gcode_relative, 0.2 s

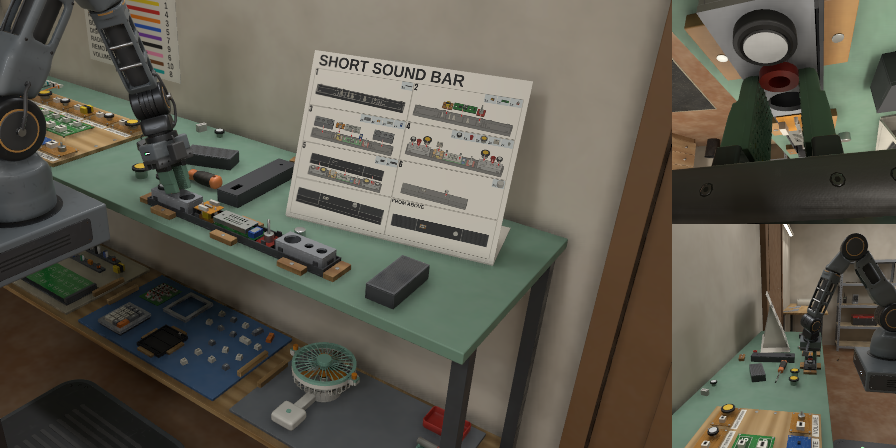R 387 -64 56, 0 -35 -94, 100 1 0, 22. Base. Camera -519 -1153 695, 72 52 -46, 60 -80 4

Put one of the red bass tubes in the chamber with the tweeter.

G91 G1 X-0.1 Y0.0 Z-1.4 A0.0 B0.0 C0.0 S0.3
